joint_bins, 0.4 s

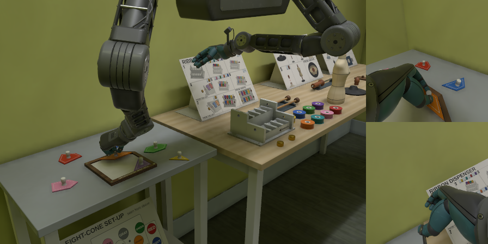R joints -48 14 -4 137 27 -25 46, 340 -143 275, 37 76 -54, 90 -44 0, 50, tips 15 14 124, 21 79 125, 4 79 126, -12 80 122. L joints -42 35 -22 106 -54 -42 150, 258 302 38, 47 -31 -83, -53 -85 1, 4, tips 15 -33 124, 16 -58 125, 7 -45 63, -10 -43 55. Torso joints 570. Base. Camera -777 756 580, 75 -55 -37, -60 -80 -2

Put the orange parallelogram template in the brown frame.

128 128 128 128 128 128 128 132 128 128 128 128 128 128 128 128 128 128 128 128 130 127 127 124 127 130 128 0 128 128 128 128 128 128 128 128 128 128 128 128 128 128 128 128
